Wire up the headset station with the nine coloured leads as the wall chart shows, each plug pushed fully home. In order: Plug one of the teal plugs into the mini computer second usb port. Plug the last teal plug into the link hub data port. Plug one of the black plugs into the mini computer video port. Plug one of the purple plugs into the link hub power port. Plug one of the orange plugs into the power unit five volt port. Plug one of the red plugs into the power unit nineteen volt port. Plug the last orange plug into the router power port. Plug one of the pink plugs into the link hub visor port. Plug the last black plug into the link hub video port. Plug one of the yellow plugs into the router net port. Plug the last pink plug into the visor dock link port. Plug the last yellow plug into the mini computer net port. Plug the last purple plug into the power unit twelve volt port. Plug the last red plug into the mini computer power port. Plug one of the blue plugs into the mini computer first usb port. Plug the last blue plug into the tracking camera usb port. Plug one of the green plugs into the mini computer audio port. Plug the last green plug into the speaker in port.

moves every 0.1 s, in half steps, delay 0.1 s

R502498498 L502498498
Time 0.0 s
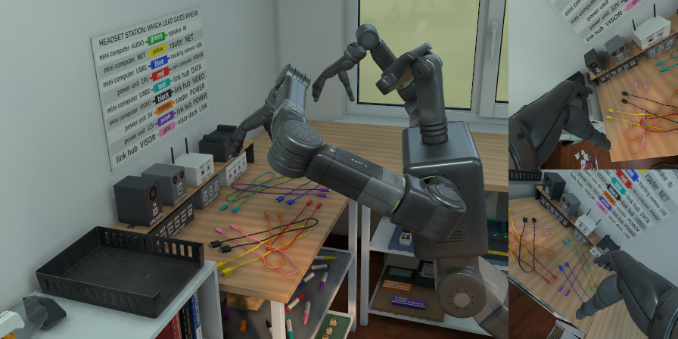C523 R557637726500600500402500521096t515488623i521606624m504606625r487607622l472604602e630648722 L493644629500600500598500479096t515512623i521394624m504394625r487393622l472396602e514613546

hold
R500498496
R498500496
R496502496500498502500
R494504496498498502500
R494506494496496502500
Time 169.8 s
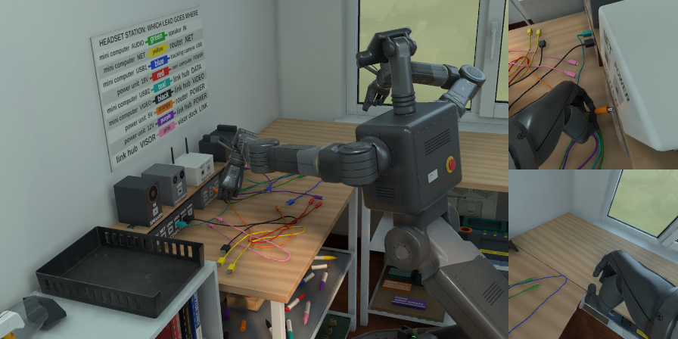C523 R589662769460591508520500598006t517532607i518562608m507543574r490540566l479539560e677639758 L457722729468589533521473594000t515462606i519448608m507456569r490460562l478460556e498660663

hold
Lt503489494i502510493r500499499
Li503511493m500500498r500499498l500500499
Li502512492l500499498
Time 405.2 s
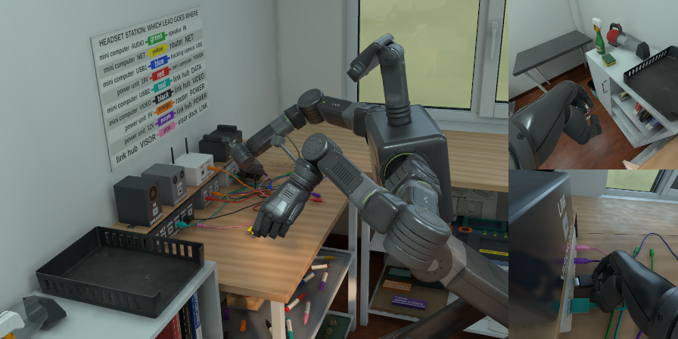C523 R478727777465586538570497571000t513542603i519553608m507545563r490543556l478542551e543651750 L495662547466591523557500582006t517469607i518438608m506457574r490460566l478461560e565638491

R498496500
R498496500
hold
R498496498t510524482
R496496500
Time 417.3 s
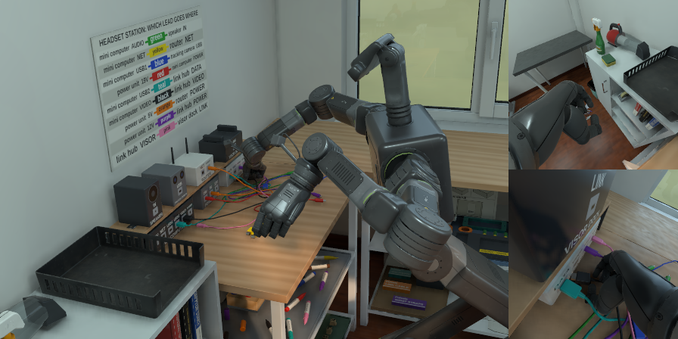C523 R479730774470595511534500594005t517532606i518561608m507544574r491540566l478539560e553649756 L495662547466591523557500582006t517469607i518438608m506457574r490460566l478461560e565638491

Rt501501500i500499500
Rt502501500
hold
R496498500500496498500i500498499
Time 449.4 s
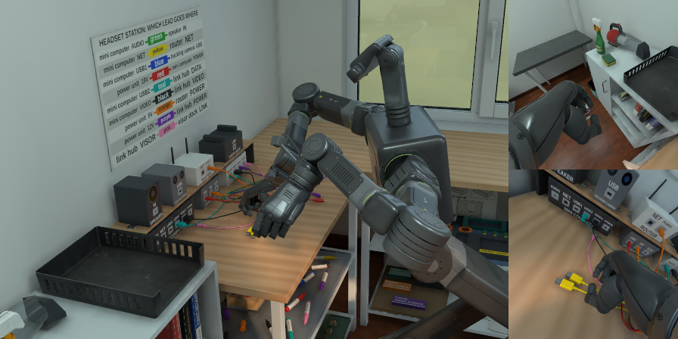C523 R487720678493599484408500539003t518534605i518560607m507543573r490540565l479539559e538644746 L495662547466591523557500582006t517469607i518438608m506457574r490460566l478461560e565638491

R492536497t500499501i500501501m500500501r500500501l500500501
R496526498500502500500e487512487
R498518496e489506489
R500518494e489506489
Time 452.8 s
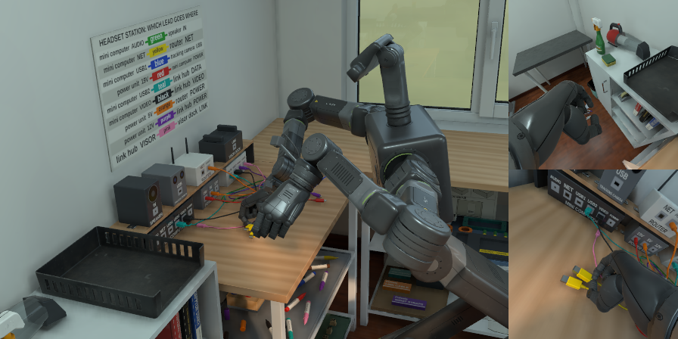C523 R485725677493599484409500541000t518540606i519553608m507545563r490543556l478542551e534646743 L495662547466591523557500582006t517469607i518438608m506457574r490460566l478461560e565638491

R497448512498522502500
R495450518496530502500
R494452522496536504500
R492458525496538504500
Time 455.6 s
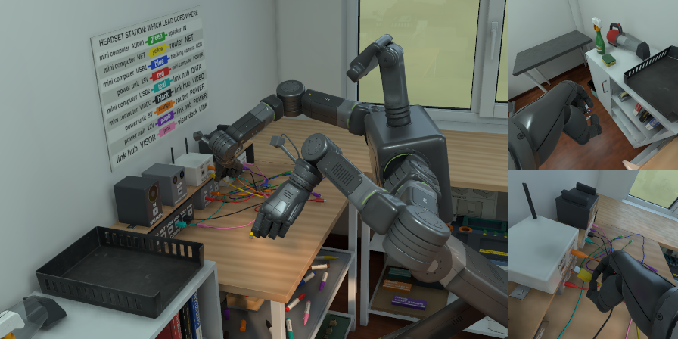C523 R458702716467593517546501589000t518540606i519553608m507545563r490543556l478542551e522637729 L495662547466591523557500582006t517469607i518438608m506457574r490460566l478461560e565638491

R496498504
hold
hold
hold
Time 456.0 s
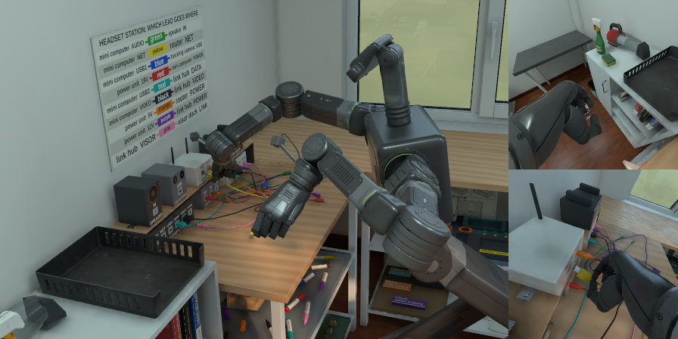C523 R456702717466593516545501589000t518540606i519553608m507545563r490543556l478542551e522637728 L495662547466591523557500582006t517469607i518438608m506457574r490460566l478461560e565638491

R498496500
R496496498
R494496498
R496498500
R496498504
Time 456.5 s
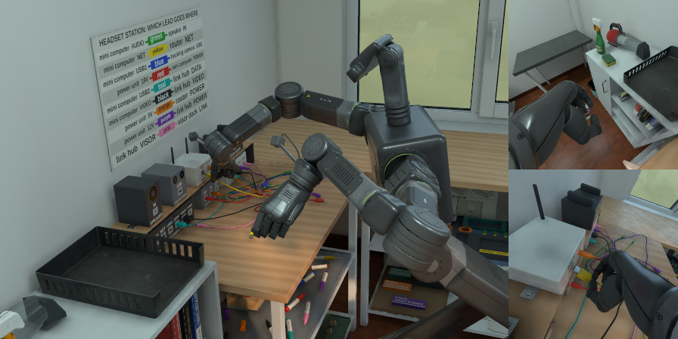C523 R455702716466593517546501589000t518540606i519553608m507545563r490543556l478542551e521637727 L495662547466591523557500582006t517469607i518438608m506457574r490460566l478461560e565638491

R498498504
hold
R500496500
hold
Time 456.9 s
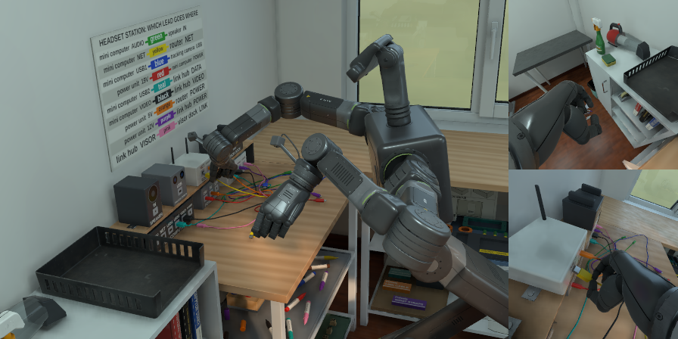C523 R454702717466593517545501589000t518540606i519553608m507545563r490543556l478542551e521637727 L495662547466591523557500582006t517469607i518438608m506457574r490460566l478461560e565638491

R500494500
hold
hold
R500496500
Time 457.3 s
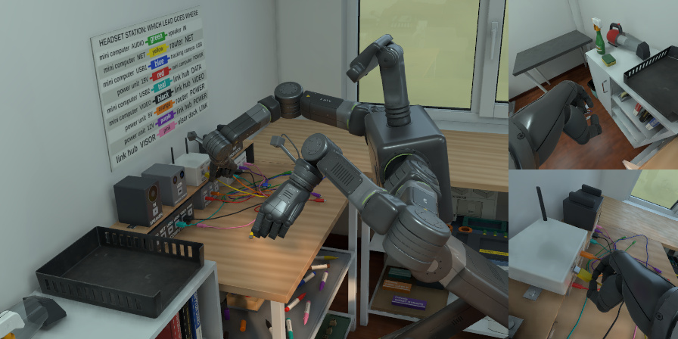C523 R454702717466593516545501589000t518540606i519553608m507545563r490543556l478542551e521637727 L495662547466591523557500582006t517469607i518438608m506457574r490460566l478461560e565638491

hold
R500496500
R500496502
R500494502
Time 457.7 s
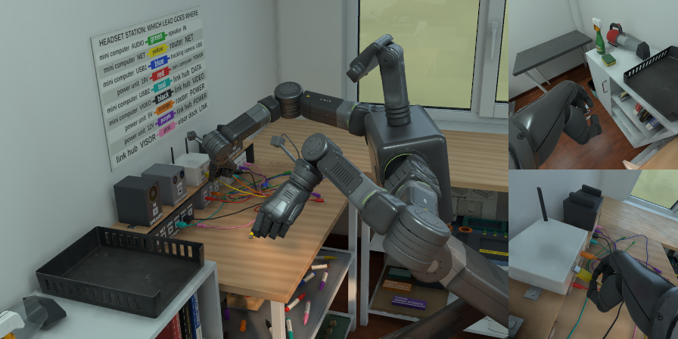C523 R454701716467593516545501589000t518540606i519553608m507545563r490543556l478542551e521637727 L495662547466591523557500582006t517469607i518438608m506457574r490460566l478461560e565638491

R500492504
R500488504
R498486506500498502500
R498482506
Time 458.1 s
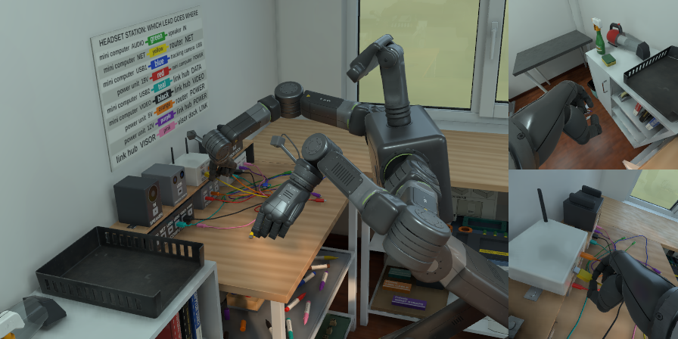C523 R454701717467593516545501589000t517540606i519554608m507545563r490543556l478542551e521637727 L495662547466591523557500582006t517469607i518438608m506457574r490460566l478461560e565638491

R497480508502498502500
R495480508
R495482508504498502500
R496484506
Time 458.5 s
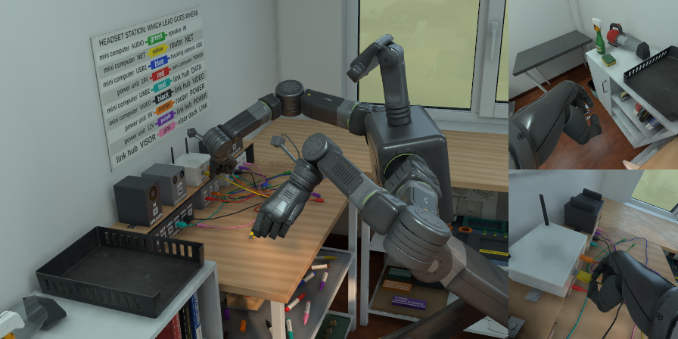C523 R454699717467593517544500590000t516540606i519554608m507545563r490543556l478542551e522636727 L495662547466591523557500582006t517469607i518438608m506457574r490460566l478461560e565638491

R496486504502500504500t507528475i508472474
hold
R498492502
hold
hold
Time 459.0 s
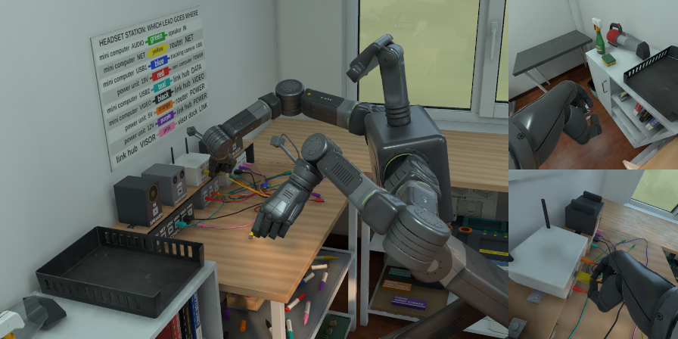C523 R454698718466592517544500590000t516540606i519554608m507545563r490543556l478542551e522635727 L495662547466591523557500582006t517469607i518438608m506457574r490460566l478461560e565638491

hold
R494494504502498504500
R490494505504498506500
R485494509505498508500
R481494509507498511500
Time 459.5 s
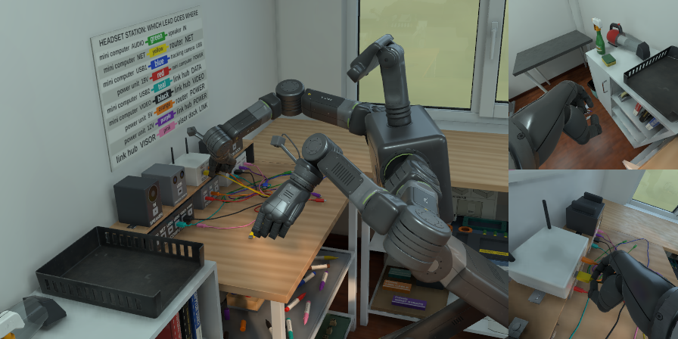C523 R453698718465592518543499590000t516541606i519555609m507545563r490543556l478542551e522635727 L495662547466591524557500582006t517469607i518438608m506457574r490460566l478461560e565638491

R479494510
R477494510503498508500
R477494510
hold
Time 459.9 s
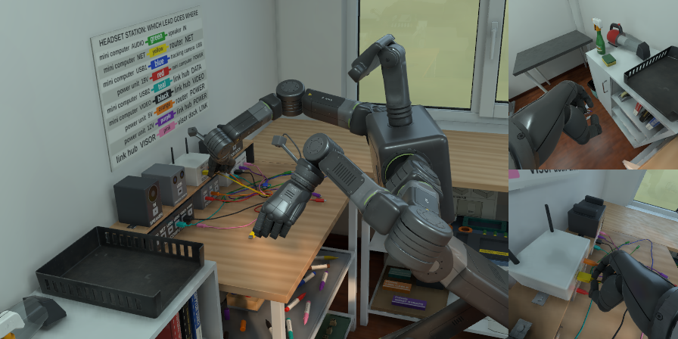C523 R452698719461590520542498591000t515542606i519556609m507545563r490543556l478542551e521636727 L496662547466591524557500582006t517469607i518438608m506457574r490460566l478461560e565638491

R483492509502500504500
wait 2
R494494504500500502500
R504496500498500500500t508526477i508471475
R504498500t506520485i506477482m500499502r500499502l500499501
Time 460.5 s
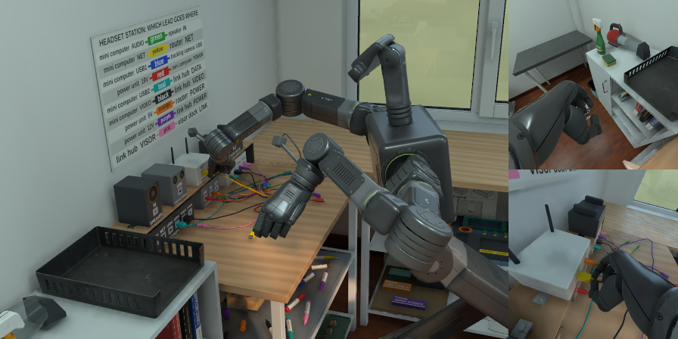C523 R452698719460590520543498590000t515542606i519555609m507545563r490543556l478542551e521636727 L496662547466591524557500582006t517469607i518438608m506457574r490460566l478461560e565638491

Rt504504495i502493494m500499506r500499504l501498505
Rt502492501i499505499m499499510r500497507l501498508
R502496500t502490502i499508499r500498508
R502496500t501490502i498508500m500500502r500499505
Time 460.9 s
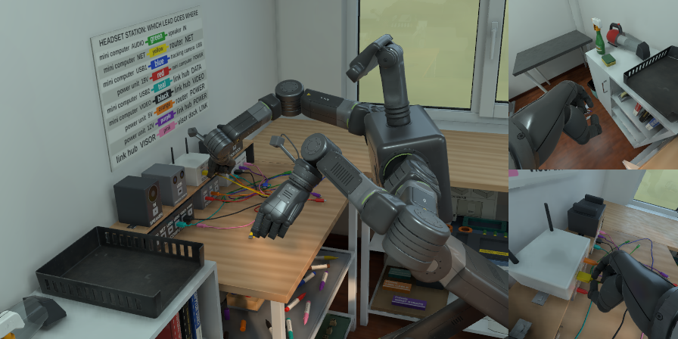C523 R452698719461590520543499590000t517538606i519557607m506544570r490541561l479539557e522635728 L495662547466591523557500582006t517469607i518438608m506457574r490460566l478461560e565638491

Rt500495500m500500502r500500502l500500502
Rt500499499i500501500m500500502r500500501
R504496500t500501499i500499500m500500502r500500501
R506490498m500500501
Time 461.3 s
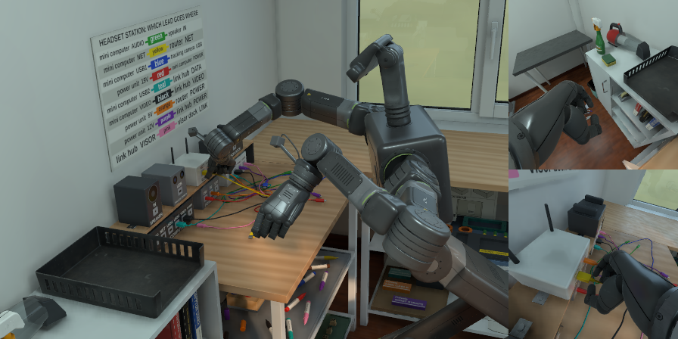C523 R452698718461590520542499591007t517531606i518564608m506544573r490540565l479539559e522635728 L495662547466591523557500582006t517469607i518438608m506457574r490460566l478461560e565638491

R510480497
R521468494
R529462488
R538464481500498500500
